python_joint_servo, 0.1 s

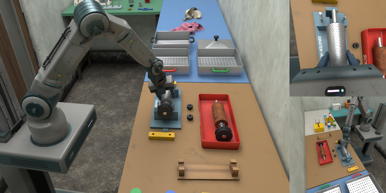R joints -9 34 29 114 -21 15 -46, 496 326 935, 21 35 -91, 97 6 25, 55. Torso joints 545. Camera 646 -730 1647, -20 81 -55, 98 20 -5
arm.servo_j([-0.159, 0.595, 0.514, 1.986, -0.370, 0.258, -0.794])
arm.gripper.move(0.055)
torso.move(0.545)

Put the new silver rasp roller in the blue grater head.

arm.servo_j([-0.159, 0.613, 0.508, 1.994, -0.378, 0.229, -0.800])
arm.gripper.move(0.045)
